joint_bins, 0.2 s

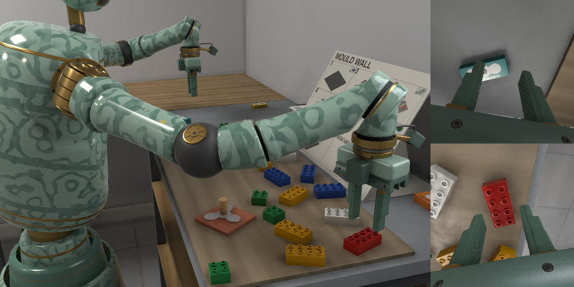R joints 77 61 -32 58 113 -138 25, 535 -606 70, -1 -1 -100, 22 -98 0, 41. L joints 93 55 -63 109 140 -137 -84, 509 283 111, 0 -1 -100, -14 -99 1, 41. Torso joints 186. Base. Camera 63 -1149 459, 32 88 -34, 93 -35 -3

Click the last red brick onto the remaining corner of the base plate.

128 128 128 128 129 127 129 96 128 128 128 128 128 128 128 96 128 128 128 128
